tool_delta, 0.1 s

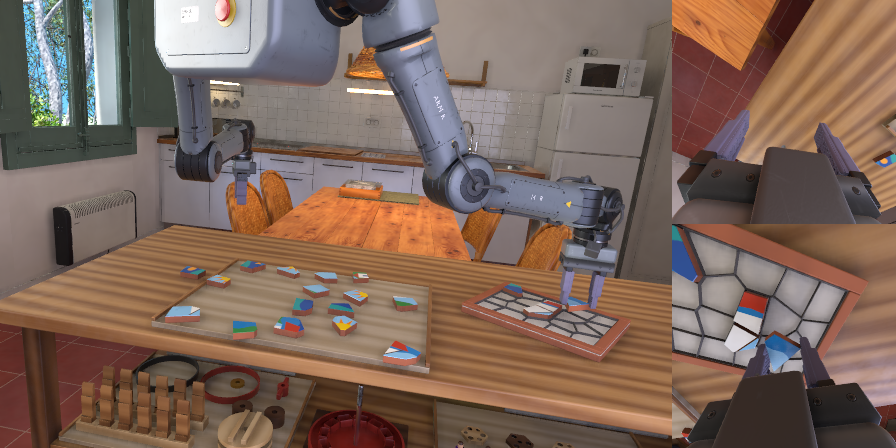R 541 351 940, 0 100 0, 97 0 -25, 44. L -284 290 1484, 0 100 0, 26 0 -96, 94. Base. Camera 423, 2 23 97, 100 -7 0

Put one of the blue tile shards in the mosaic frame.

R498524501499500482496 L500500500 B500500500
